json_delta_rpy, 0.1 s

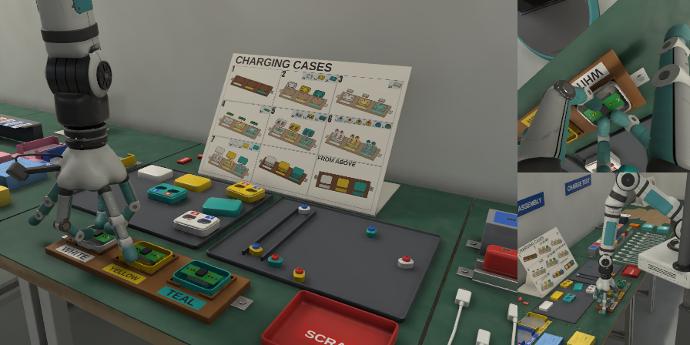R 324 265 26, 0 0 -100, 93 37 0, 19, tips 0 -18 132, 109 -35 133, 11 14 133, -10 14 133, -111 -36 131. Base. Camera 136 -395 370, 57 74 -35, 79 -61 2

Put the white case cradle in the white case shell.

{"arm": {"position": {"x": 0.0, "y": -0.2, "z": 6.5}}}
